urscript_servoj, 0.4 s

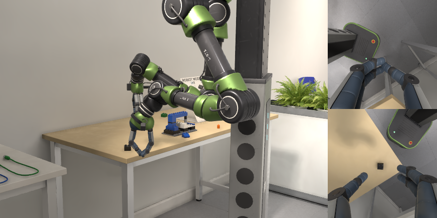R joints -21 -3 127 -41 -107 -123, 422 -159 963, 0 0 -100, -58 82 0, 65, tips 0 -42 145, 12 40 146, -12 41 147. L joints -27 -42 140 -30 -70 -129, 253 194 882, 0 0 -100, 94 35 0, 0, tips 0 6 144, 12 -3 146, -12 -3 146. Torso joints 661. Base. Camera -318 1579 1310, 33 -93 -17, -94 -33 0
servoj([-0.3674, -0.0549, 2.2176, -0.7081, -1.8744, -2.1385]) # right
rq_move(123) # right
set_thumb([0.000, -0.042, 0.145]) # right
set_index([0.012, 0.040, 0.146]) # right
set_middle([-0.012, 0.041, 0.147]) # right
servoj([-0.4747, -0.7417, 2.4353, -0.5293, -1.2260, -2.2508]) # left
rq_move(255) # left
set_thumb([0.000, 0.006, 0.144]) # left
set_index([0.012, -0.003, 0.146]) # left
set_middle([-0.012, -0.003, 0.146]) # left
set_torso([0.661])
set_base([0.000, 0.000, 0.0000])

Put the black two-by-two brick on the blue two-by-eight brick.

servoj([-0.3611, -0.0564, 2.2184, -0.7033, -1.8706, -2.1404]) # right
rq_move(122) # right
set_thumb([0.000, -0.041, 0.145]) # right
set_index([0.012, 0.041, 0.146]) # right
servoj([-0.4863, -0.7377, 2.4345, -0.5353, -1.2356, -2.2430]) # left
set_index([0.012, -0.001, 0.145]) # left
set_middle([-0.012, -0.001, 0.145]) # left
set_base([-0.005, 0.035, 0.0310])
